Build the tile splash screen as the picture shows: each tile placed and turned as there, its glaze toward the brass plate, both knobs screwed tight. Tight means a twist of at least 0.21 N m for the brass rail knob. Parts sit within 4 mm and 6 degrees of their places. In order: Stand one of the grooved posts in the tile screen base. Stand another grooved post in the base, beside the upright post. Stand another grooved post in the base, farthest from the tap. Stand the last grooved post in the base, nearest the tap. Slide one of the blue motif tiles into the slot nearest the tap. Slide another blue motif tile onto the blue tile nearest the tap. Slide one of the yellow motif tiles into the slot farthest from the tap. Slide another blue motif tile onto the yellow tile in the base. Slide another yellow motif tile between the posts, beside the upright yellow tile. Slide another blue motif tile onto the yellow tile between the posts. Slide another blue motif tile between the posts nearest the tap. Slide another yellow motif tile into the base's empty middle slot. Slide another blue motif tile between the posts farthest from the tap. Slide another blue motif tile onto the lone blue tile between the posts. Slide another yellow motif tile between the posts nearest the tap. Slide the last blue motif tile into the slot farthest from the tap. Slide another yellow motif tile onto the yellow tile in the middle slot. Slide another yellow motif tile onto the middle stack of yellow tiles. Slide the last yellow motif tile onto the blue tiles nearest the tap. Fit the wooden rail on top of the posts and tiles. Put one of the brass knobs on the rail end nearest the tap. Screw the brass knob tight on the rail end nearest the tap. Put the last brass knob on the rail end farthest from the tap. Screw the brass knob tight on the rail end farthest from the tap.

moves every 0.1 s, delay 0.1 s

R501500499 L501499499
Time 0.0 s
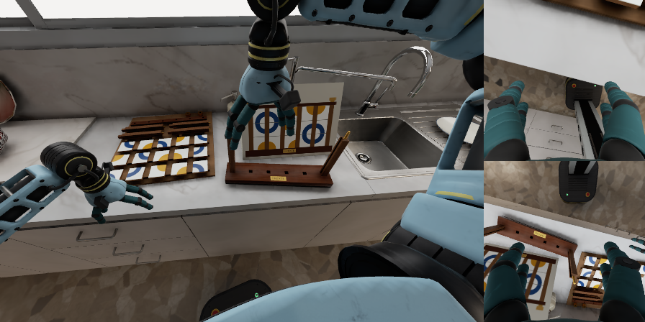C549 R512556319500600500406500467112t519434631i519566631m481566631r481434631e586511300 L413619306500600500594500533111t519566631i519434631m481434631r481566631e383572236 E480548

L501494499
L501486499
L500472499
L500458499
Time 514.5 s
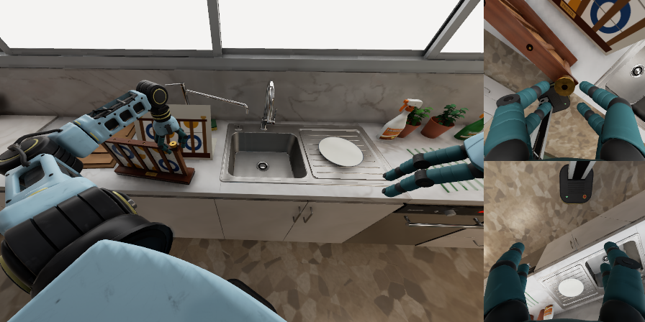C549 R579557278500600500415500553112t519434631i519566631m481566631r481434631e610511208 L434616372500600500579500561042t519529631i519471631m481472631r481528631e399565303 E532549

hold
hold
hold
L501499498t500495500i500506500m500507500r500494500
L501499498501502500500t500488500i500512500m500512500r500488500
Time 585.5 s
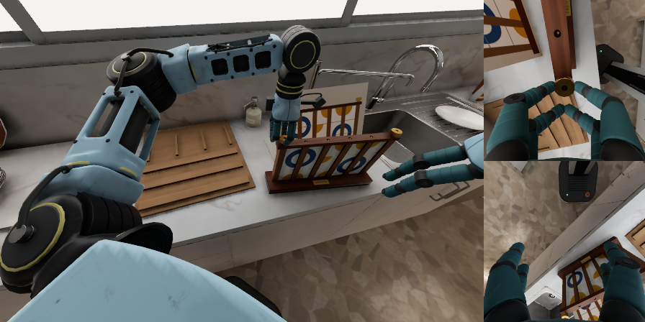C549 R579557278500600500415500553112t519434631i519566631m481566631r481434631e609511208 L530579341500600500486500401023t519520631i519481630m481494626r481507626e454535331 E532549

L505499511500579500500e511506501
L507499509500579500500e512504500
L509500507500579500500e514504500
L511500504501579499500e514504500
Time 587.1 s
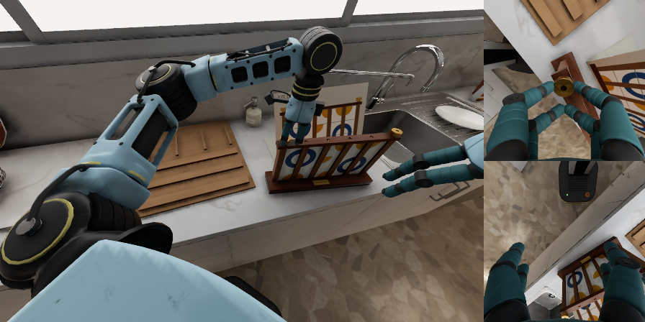C549 R579557278500600500415500553112t519434631i519566631m481566631r481434631e609511208 L538579339500600500534500594023t519519631i519480631m481494626r481507626e464541331 E532549

L491499492500566500500
L492500494500552500500
L494499496500533500500
hold
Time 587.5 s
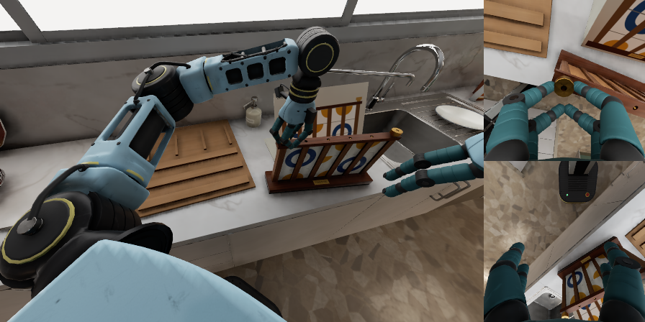C549 R579557278500600500415500553112t519434631i519566631m481566631r481434631e609511208 L536579336500600500592500539023t519519631i519480630m481494626r481507626e462541331 E532549

hold
Lt500490497i501517494m500501500r500499500
Lt500494499i501511497m500496502r500504502
Lt500496499i501509498m500494503r500506503
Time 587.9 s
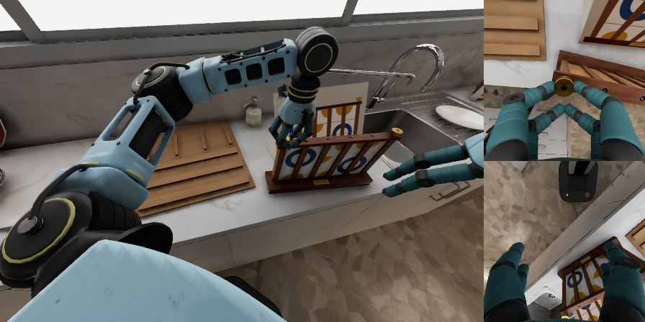C549 R579557278500600500415500553112t519434631i519566631m481566631r481434631e609511208 L536579336500600500595500530023t519519631i519480630m481494627r481507626e461542331 E532549

Lt500497499i501505499m500498501r500502501
L499500499500499500500t500499500i500500499m500502499r500497499
L499500499500498500500t500501499i500498499m500502498r500498498
L499499499500497500500t500503500i500496500m500499499r500502499
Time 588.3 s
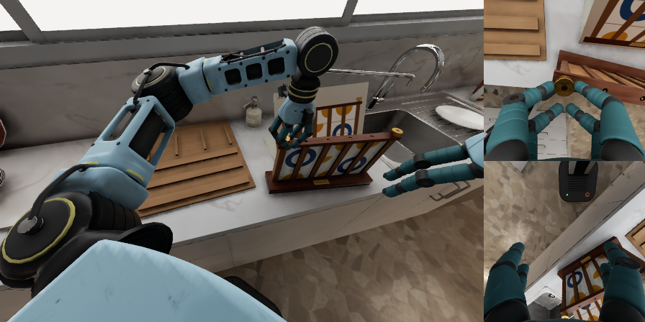C549 R579557278500600500415500553112t519434631i519566631m481566631r481434631e609511208 L536579336500600500595500531026t519521631i519479631m481491628r481509628e461542331 E532549

L500498500500492500500t500509499i500491500m500487501r500512501
L501496500500486500500t500509500m500484503r500515503
L503495501500475500500t500505500i500496500m500485503r500514503
L505495502500463500500m500489502r500510502e505493498
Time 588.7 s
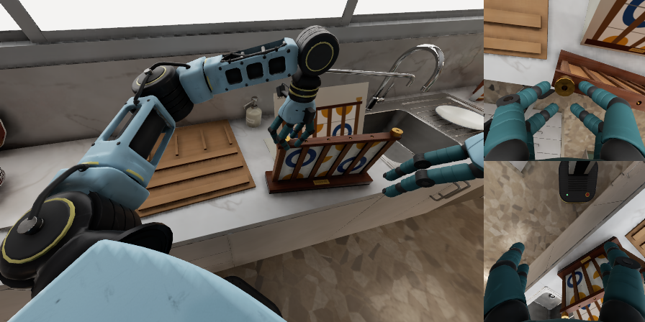C549 R579557278500600500415500553112t519434631i519566631m481566631r481434631e609511208 L536578336500600500592500540041t519529631i519471631m481481629r481519629e462542331 E532549

L506496504500450500500r500507502
L506497507500439500500m500496501
L505498509500431499500
L503499510500427499500e505496499
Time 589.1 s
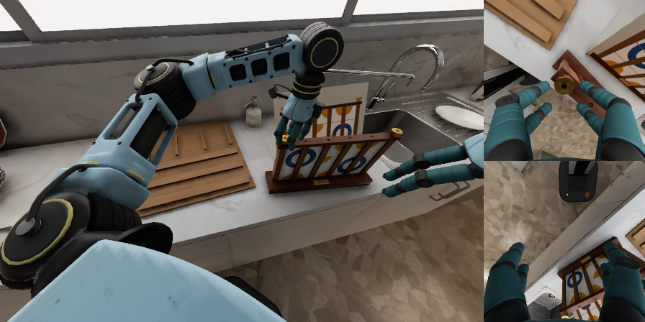C549 R579557278500600500415500553112t519434631i519566631m481566631r481434631e609511208 L538577338499600500558500582042t519529631i519471631m481473631r481528631e464540331 E532549

L501499511500425499500e503496499
L499499511500425500500e502496499
L496499511500424500500e500496499
L494500510500424500500e498498500
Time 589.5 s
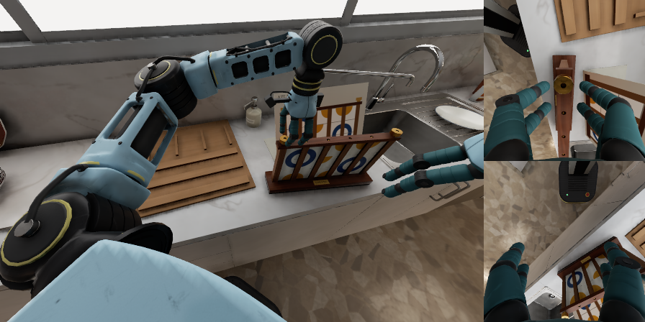C549 R579557278500600500415500553112t519434631i519566631m481566631r481434631e609511208 L539577342500600500480500598041t519529631i519471631m481472631r481528631e464539331 E532549

L492500509500424500500e495497500
L490499507500425500500e493497500
L489499504500425500500e491496500
L488499502500425500500e490497500
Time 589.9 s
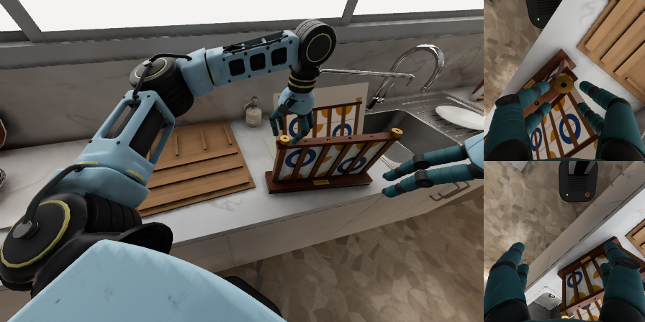C549 R579557278500600500415500553112t519434631i519566631m481566631r481434631e609511208 L537577345500600500415500552041t519529631i519471631m481472631r481528631e463538330 E532549

L487500500500424500500e488496500
L487499498500424500500
L487499496500424500500
L489500494500425500500
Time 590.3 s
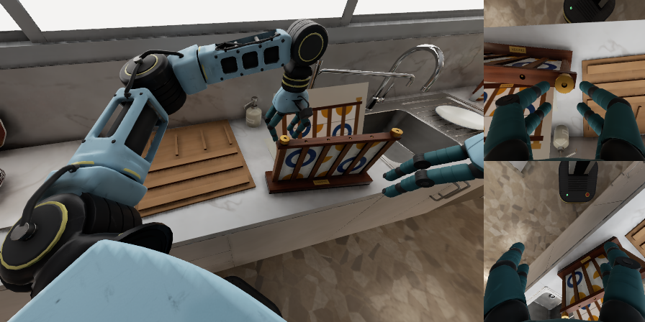C549 R579557278500600500415500553112t519434631i519566631m481566631r481434631e609511208 L533577345500600501404500472041t519529631i519471631m481472631r481528631e459536331 E532549

L490500492500425500500e490496499
L492500490500425499500e491494499
L494499488500424499500e492492498
L496499487499424499500
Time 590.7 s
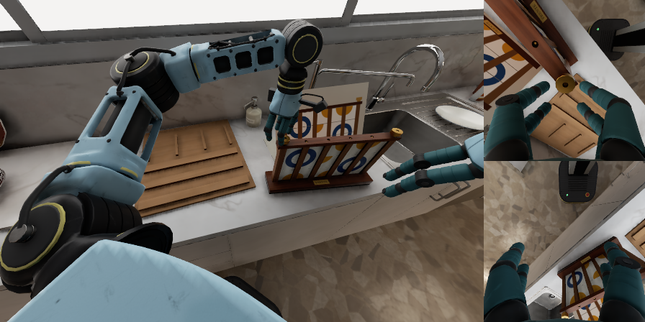C549 R579557278500600500415500553112t519434631i519566631m481566631r481434631e609511208 L530577343500600501455501411041t519529631i519471631m481472631r481528631e456535330 E532549

L499499487499424500500
L501500487499425500500
L504501488500425500500e505493498
L506503489500425500500e506492498
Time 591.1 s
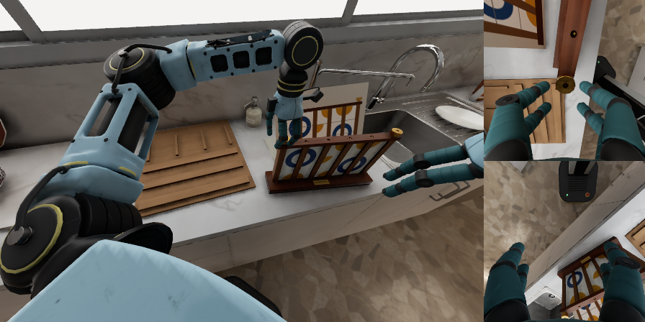C549 R579557278500600500415500553112t519434631i519566631m481566631r481434631e609511208 L530577339500600500535500406041t519529631i519471631m481472631r481528631e455533330 E532549

L507503491500431500500e507493498
L506504493500442500500e507494498
L505503495500459500500
L502502497500476500500
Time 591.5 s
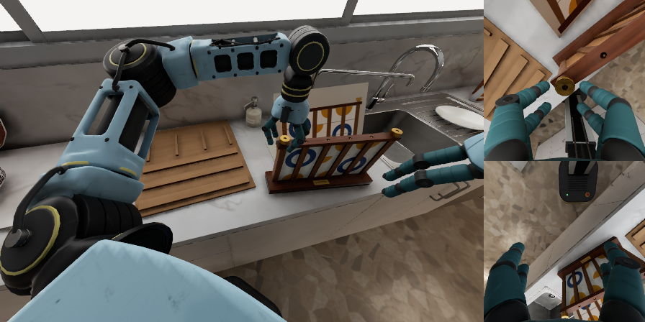C549 R579557278500600500415500553112t519434631i519566631m481566631r481434631e609511208 L532579337500600500589500454041t519529631i519471631m481472631r481528631e456531329 E532549

hold
hold
hold
hold
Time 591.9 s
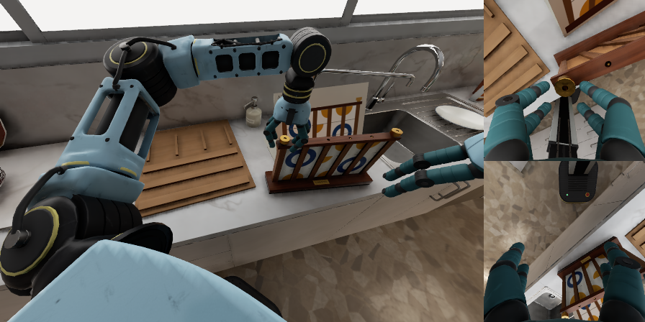C549 R579557278500600500415500553112t519434631i519566631m481566631r481434631e609511208 L532579336500600500594500467041t519529631i519471631m481472631r481528631e457531329 E532549

Lt500494500i500505500m500506500r500494500
L499499499500501500500t500488500i500511500m500512500r500488500
L499499499500503500500t500488500i500511500
L498499499500507500500t500498499i500503500m500503499r500497499
L497500500500516500500t500496498i500506498m500506498r500494498
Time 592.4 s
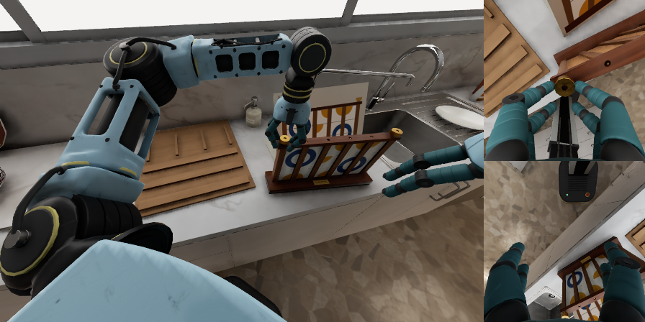C549 R579557278500600500415500553112t519434631i519566631m481566631r481434631e609511208 L532579336499600500594500465026t519521632i519479631m481482631r481518631e456531329 E532549

L495500502500527500500t499491496i500514495m500512495r500488495
L493500504500544500500t499489496i500517494m500515494r500485494
L492499506500560500500e495507502
L492499508500571500500t500487496i500518494m500509497r500491497e495507502
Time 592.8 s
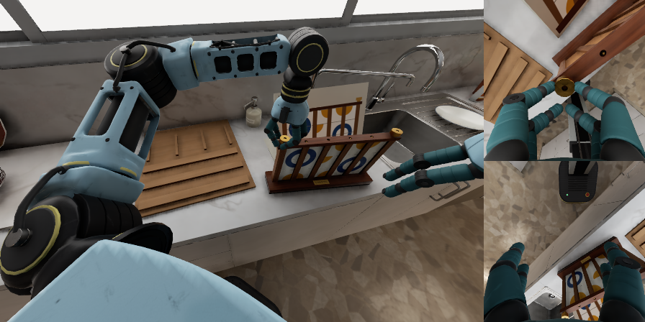C549 R579557278500600500415500553112t519434631i519566631m481566631r481434631e609511208 L531579337499600500578500437023t518520630i519481630m481493626r481507627e456532330 E532549

L493499510500577499500m500506498e496507502
L495499511500579499500e499507502
L498499512500579499500i500518493e502507502
L501499512501579500500e505507502
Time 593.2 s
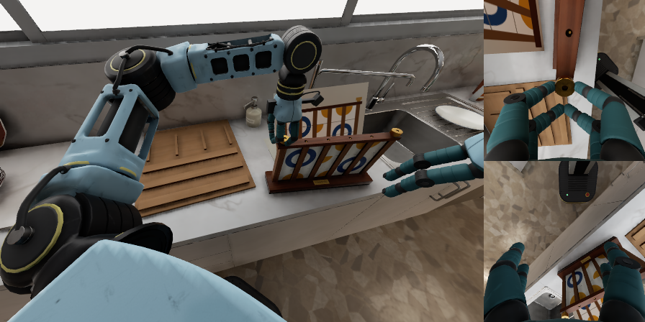C549 R579557278500600500415500553112t519434631i519566631m481566631r481434631e609511208 L530579340500600500518500402023t519520630i519481630m481494626r481506627e454534330 E532549

L503499511501579500500e509507502
L505500510501579500500e510505501
L507499508500579500500
L509499506500579500500
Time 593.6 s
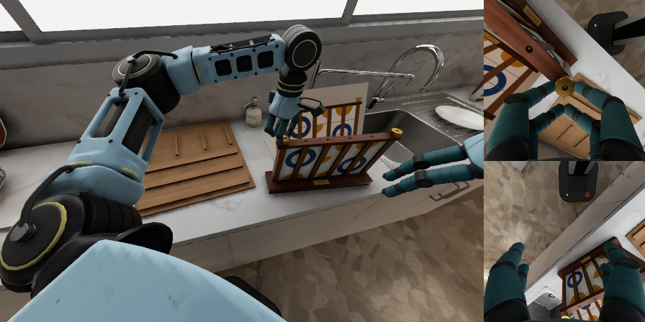C549 R579557278500600500415500553112t519434631i519566631m481566631r481434631e609511208 L531579344500600500429500430022t519520630i519481630m481494627r481506627e456536331 E532549

L510500504500579500500
L511500501500579499500e514504500
L511500499500579499500e512501499
L510499496500579499500
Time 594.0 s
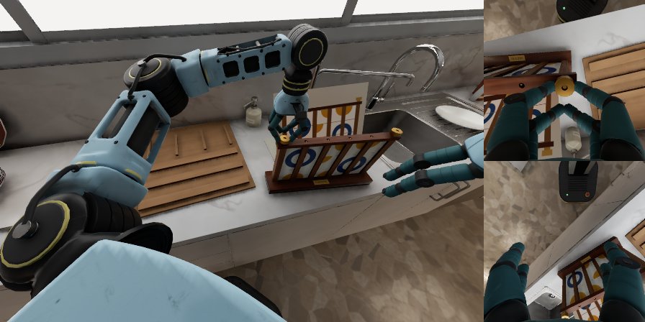C549 R579557278500600500415500553112t519434631i519566631m481566631r481434631e609511208 L535579345500600500400500508022t519520630i519481630m481494627r481506627e460538331 E532549

L510499494501579500500
L508499492501580500500
L506499490501580500500
L504500488500579500500e506504500
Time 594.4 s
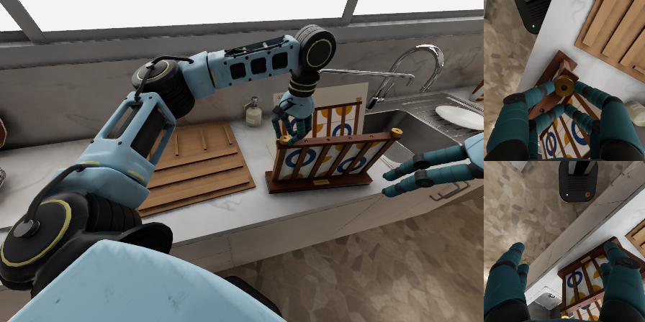C549 R579557278500600500415500553112t519434631i519566631m481566631r481434631e609511208 L538579344500600500433500574022t519519630i519480631m481494627r481506627e463539331 E532549

L502500487500579500500i499520492e503503500
L499500487500579500500e500501500
L496499487500579500500e498504501
L493499488500579500500e494503501
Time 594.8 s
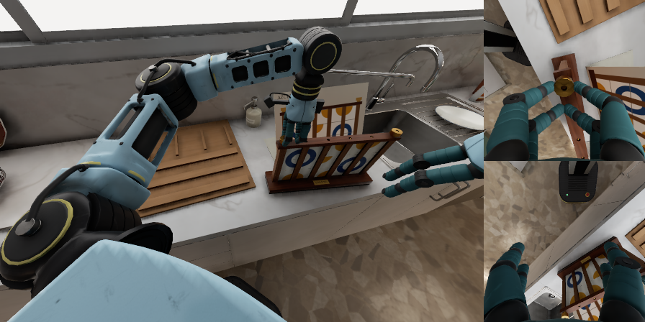C549 R579557278500600500415500553112t519434631i519566631m481566631r481434631e609511208 L539579339500600500524500597022t519519630i519480631m481494627r481506627e464540331 E532549

L492499490500577500500e493503501
L491500492500567500500
L492499495500552500500
L494499497500533500500
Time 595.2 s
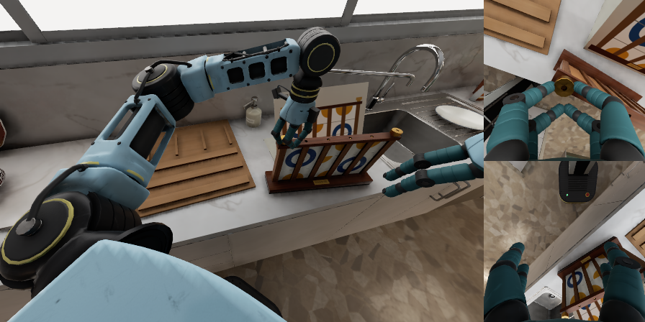C549 R579557278500600500415500553112t519434631i519566631m481566631r481434631e609511208 L537579337500600500586500550022t519519630i519480631m481494627r481506627e462541331 E532549

hold
hold
hold
hold
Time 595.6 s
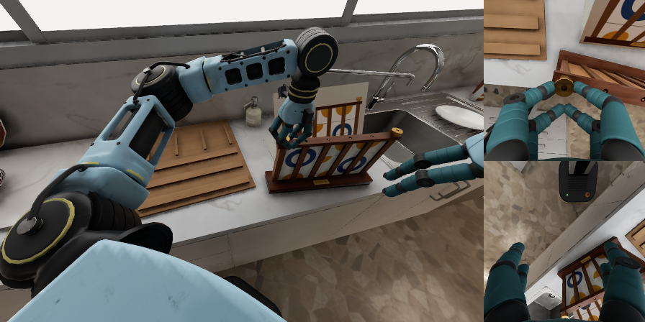C549 R579557278500600500415500553112t519434631i519566631m481566631r481434631e609511208 L536579336499600500595501531022t519519630i519480631m481494627r481506627e461541331 E532549

hold
Lt500494499i499510497m500503499r500497499
L499499499500499500500t500499500i500499500m500501500r500501500
L499499499500497500500t500502500i500498500m500498500r500502500
L500499499500495500500t500504500i500496500m500496500r500504500
L501497500500489499500t500509500i500491500m500486502r500514502
L502495500500481499500t500509500m500484503r500517503
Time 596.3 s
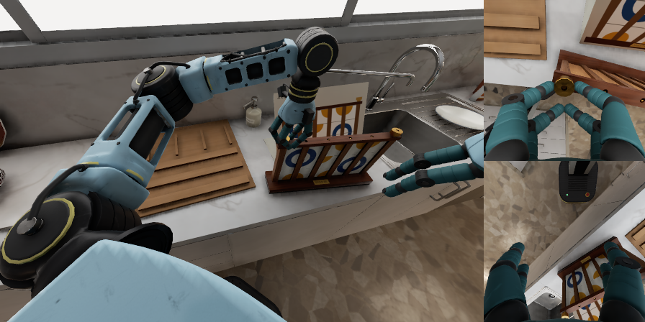C549 R579557278500600500415500553112t519434631i519566631m481566631r481434631e609511208 L536579336499600500594501533028t519522631i519478631m481492627r481508627e461541331 E532549

L503495502500469499500t500504500i500496500m500485503r500516503
L505495503501457500500m500490502
L506497505501444500500m500494501r500506501e508494498
L506498507500434500500m500496501e508493498
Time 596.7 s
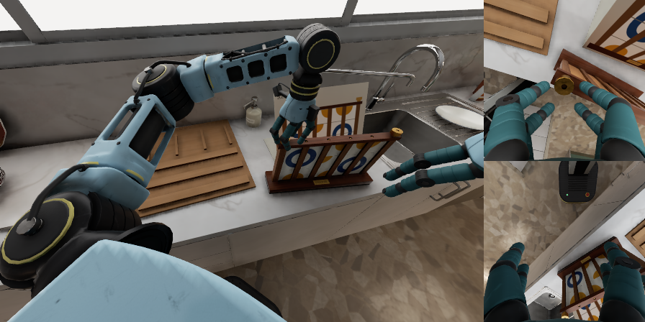C549 R579557278500600500415500553112t519434631i519566631m481566631r481434631e609511208 L537578337500600500581500558041t519529631i519471631m481476630r481525630e463541331 E532549

L504499509500428500500e506493498
L502499510500426500500e504494498
L500499511500425500500
L498499511500425500500r500501500
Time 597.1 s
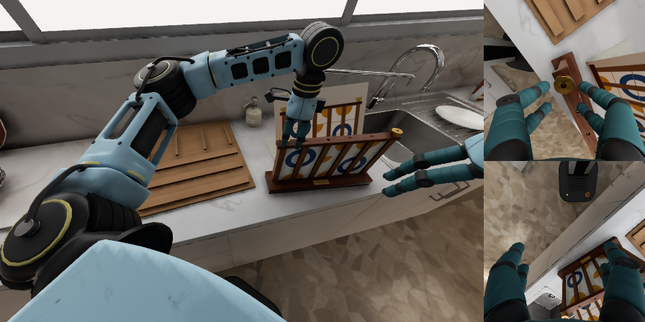C549 R579557278500600500415500553112t519434631i519566631m481566631r481434631e609511208 L539577340500600500521500598041t519528631i519471631m481472631r481528631e464539331 E532549

L495499510500425500500
L493499509500424500500e497497500
L491499508500424500500e494496500
L489499506500424500500e492495500
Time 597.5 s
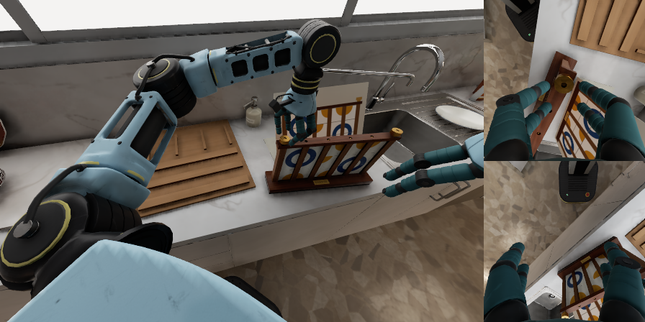C549 R579557278500600500415500553112t519434631i519566631m481566631r481434631e609511208 L538577343500600500442500582041t519528631i519471631m481472631r481528631e464538330 E532549

L488500504500425500500e490496500
L487500502500425500500
L487499499500425500500
L487499497500424500500
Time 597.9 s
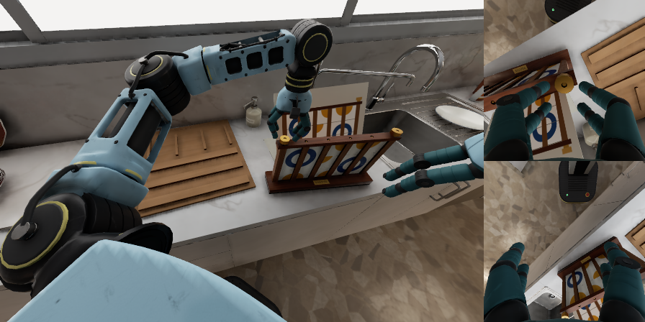C549 R579557278500600500415500553112t519434631i519566631m481566631r481434631e609511208 L535577345500600500401500513041t519528631i519471631m481472631r481528631e461537331 E532549

L488499494500424500500e489496500
L490500492499424500500e490494499
L491500491499425500500
L493499489499425500500
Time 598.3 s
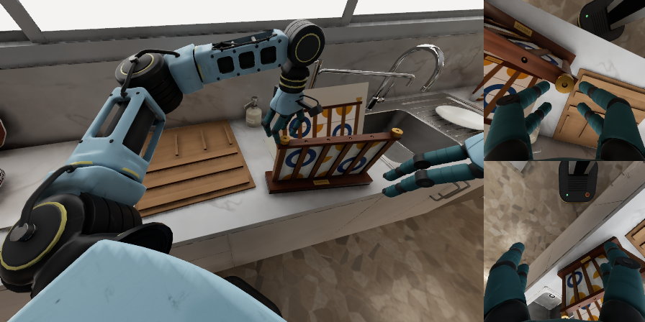C549 R579557278500600500415500553112t519434631i519566631m481566631r481434631e609511208 L531577344500600500424500436041t519528631i519471631m481472631r481528631e457536331 E532549

L495499488500424500500
L497499487500424500500e496492498
L500500487500424500500
L503500487500425500500
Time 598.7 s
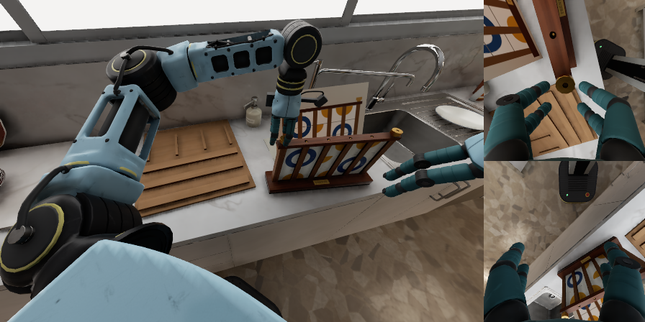C549 R579557278500600500415500553112t519434631i519566631m481566631r481434631e609511208 L530577341500600500495500400041t519528631i519471631m481472631r481528631e455534330 E532549

L505502488500425500500
L507503490500427500500e506493498
L507504492500436500500e507494498
L506504495500449500500e506494498
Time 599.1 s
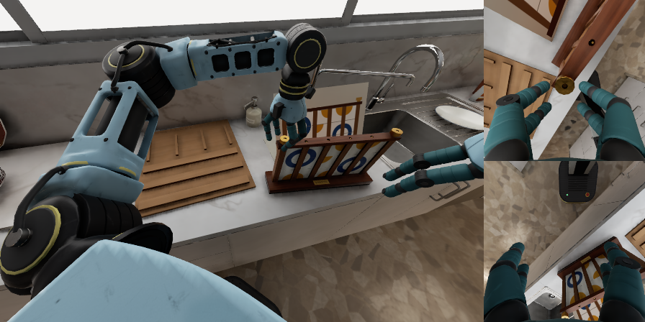C549 R579557278500600500415500553112t519434631i519566631m481566631r481434631e609511208 L531578337500600500570500428041t519528631i519471631m481472631r481528631e455532330 E532549

L503502496500468500500
hold
L500500498500494499500
L499500499
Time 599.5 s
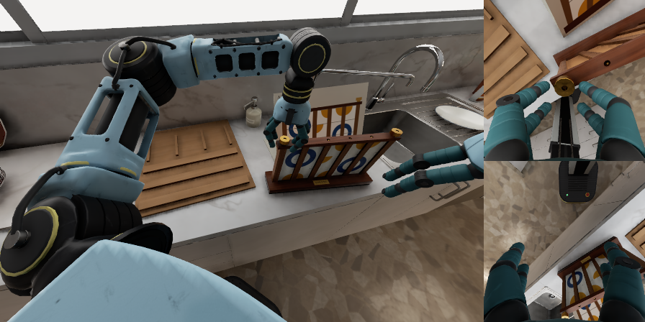C549 R579557278500600500415500553112t519434631i519566631m481566631r481434631e609511208 L533579336500600500594500465041t519528631i519471631m481472631r481528631e456530329 E532549

hold
L499500499500500500500
L499499499t500488500i500511500m500512500r500489500
L498499499i500512500
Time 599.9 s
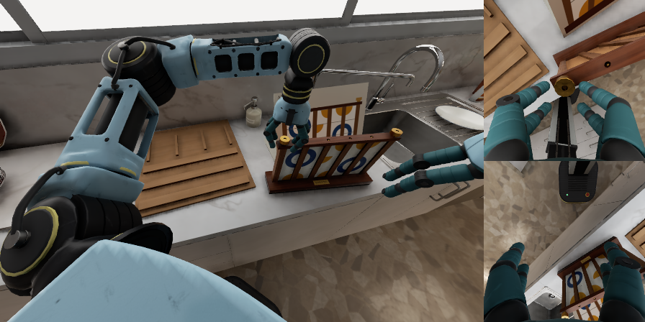C549 R579557278500600500415500553112t519434631i519566631m481566631r481434631e609511208 L533579336501600500595499467041t519528631i519471631m481472631r481528631e456530329 E532549

L498499499500502500500t500488500i500512500m500512500r500489500
L497500500500504500500t500499499i500501499m500501499r500500499
L496500500500511500500t500495497i500507497m500505497r500495498
L495500501500520500500t500490495i500515493m500511494r500489495
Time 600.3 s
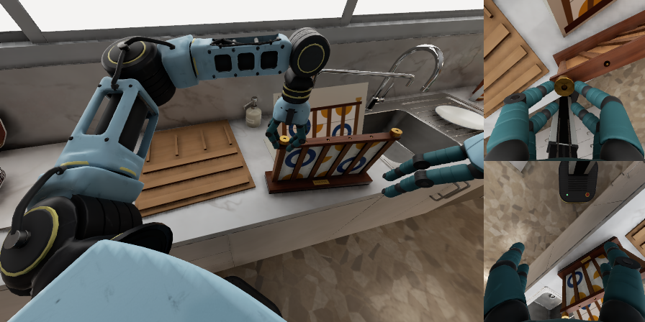C549 R579557278500600500415500553112t519434631i519566631m481566631r481434631e609511208 L532579336500600500594500466026t519521632i519479632m481484631r481518631e456530329 E532549

L494499502500534500500t500487495i500517493m500514494r500485494
L492499504500550500500t500486496i500518494m500513495r500487495
L491499507500561500500m500507498e496506502
L492499509501568500500r500496499e497507502
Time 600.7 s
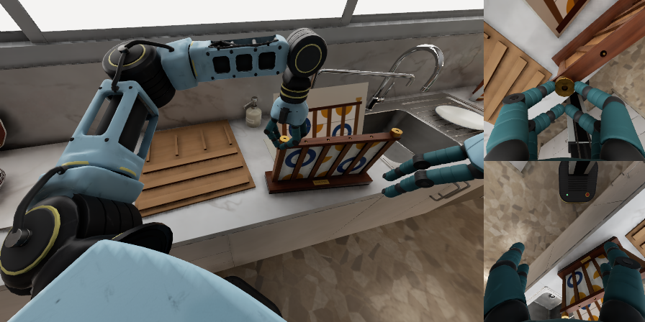C549 R579557278500600500415500553112t519434631i519566631m481566631r481434631e609511208 L531579337500600499579500439023t519520630i519481630m481494626r481507626e455532330 E532549

L494499510501570500500e497505501
L496499511500571500500e500506501
L498499511500572500500
L500500511500572500500
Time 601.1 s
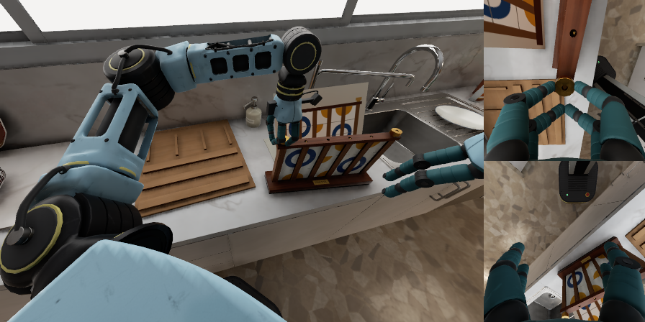C549 R579557278500600500415500553112t519434631i519566631m481566631r481434631e609511208 L530579340500600500516500401023t519520631i519481631m481494626r481507627e454534330 E532549

L502500511500572500500
L504500510500571499500e508505501
L505500508500571500500
L507499507501571499500
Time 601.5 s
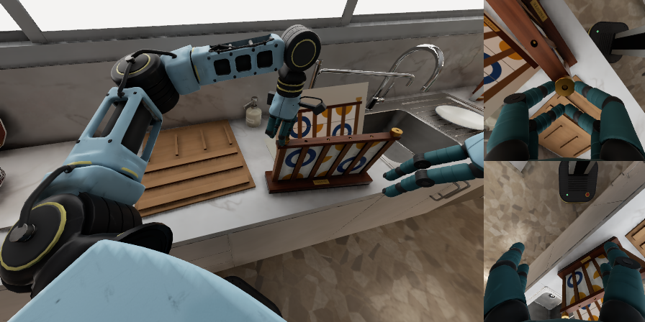C549 R579557278500600500415500553112t519434631i519566631m481566631r481434631e609511208 L530579343499600499442499419023t519520631i519481631m481494626r481507627e456536331 E532549

L508499505501572500500
L509500503500572500500e513503500
L510500501500572500500e513501499
L510500499500572500500
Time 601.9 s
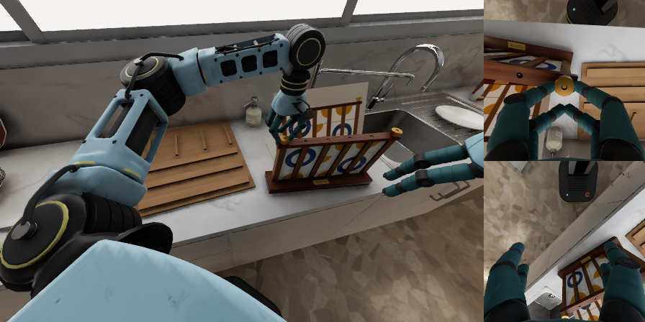C549 R579557278500600500415500553112t519434631i519566631m481566631r481434631e609511208 L533579345499600500401499483023t519519631i519480631m481494626r481507627e459538331 E532549

L509500497500566499500
L507500496500556500500i501519492
L505500496501545500500
L503499496501538500500
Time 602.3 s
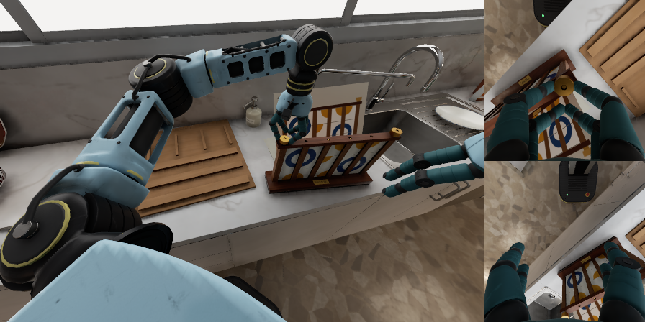C549 R579557278500600500415500553112t519434631i519566631m481566631r481434631e609511208 L536579345500600500412500547022t519519631i519480631m481494626r481507627e463538331 E532549

L503499496500535499500
L502499495500534500500e503498499
L502500495500533500500
L501499495500533500500
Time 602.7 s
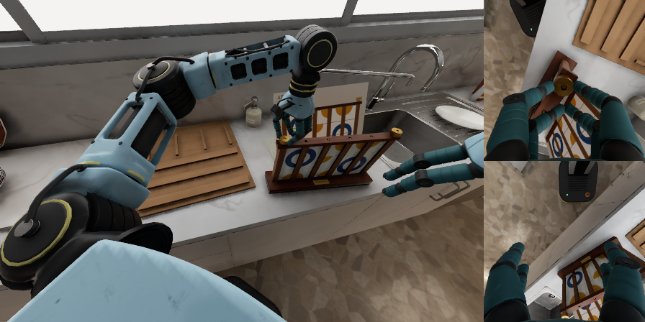C549 R579557278500600500415500553112t519434631i519566631m481566631r481434631e609511208 L538579343500600500444500583022t519518631i519480631m481494626r481507627e464539331 E532549

L501499494500533500500
L500499494500533500500
L500499494500533500500
L499499494500533500500
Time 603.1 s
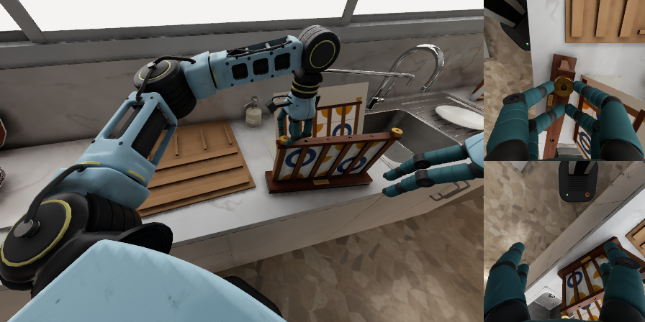C549 R579557278500600500415500553112t519434631i519566631m481566631r481434631e609511208 L539579342500600500476500597022t519518631i519480631m481494626r481507627e464539331 E532549

L499499494500533500500
L498499494500533500500
L498499494500533500500t499489496i501520492e499500500
L497499494500533499500i501519492e497498500
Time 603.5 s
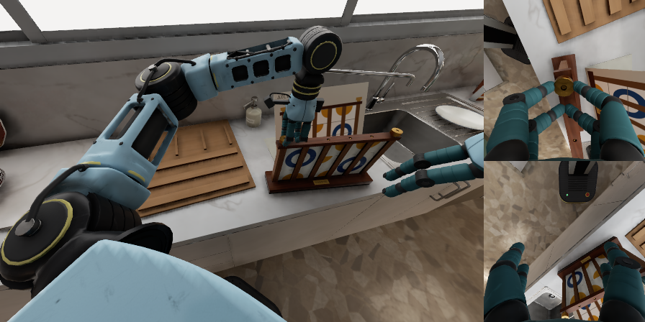C549 R579557278500600500415500553112t519434631i519566631m481566631r481434631e609511208 L539579340500600500512500599022t519518631i519480631m481494626r481507627e464540331 E532549

L497499495500529499500i501519492e497498500
L497499496500523500500i501519493e498500500
L498499497500517500500i501519493
L498500497500513500500i502519493
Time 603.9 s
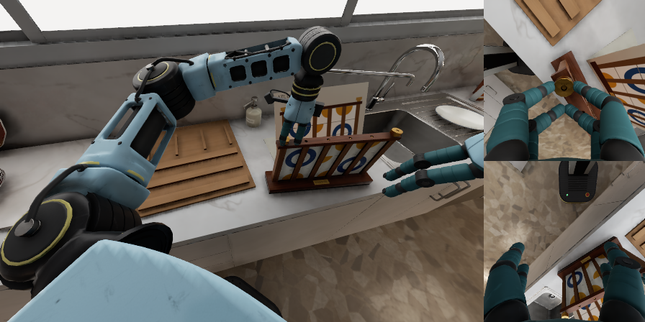C549 R579557278500600500415500553112t519434631i519566631m481566631r481434631e609511208 L538579339500600500543500590022t519518631i519480631m481494626r481507627e463540331 E532549

L499499499500499500500i502519493
Li502519493
Li502519493
Li502519493
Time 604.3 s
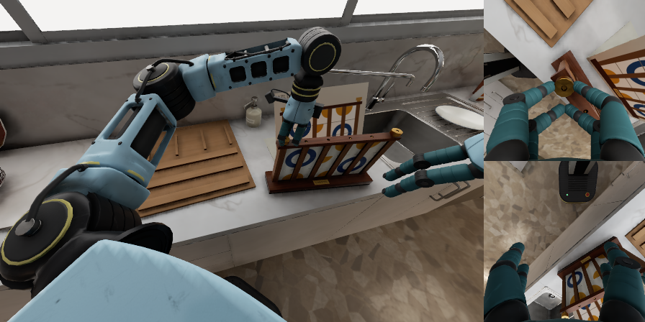C549 R579557278500600500415500553112t519434631i519566631m481566631r481434631e609511208 L538579338500600500547500588022t519519631i519480631m481494626r481507627e463540331 E532549

Li502519493
Li502519493
L499499498500504500500i502519493
L498499498500509500500i502519493
